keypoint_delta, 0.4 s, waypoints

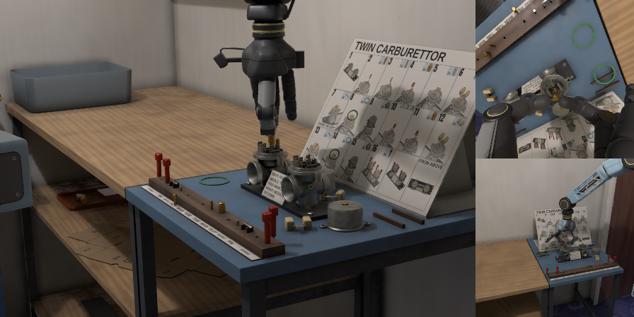R 54 313 1463, 0 100 0, 15 0 99, 12, tips 0 -19 158, 30 125 157, 0 16 160, -30 122 159. Base. Camera 1232, -1 24 97, 100 3 0

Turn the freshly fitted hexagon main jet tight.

R500500499528501505473501498t500500500i500500500m500500500r500502498 B500500500
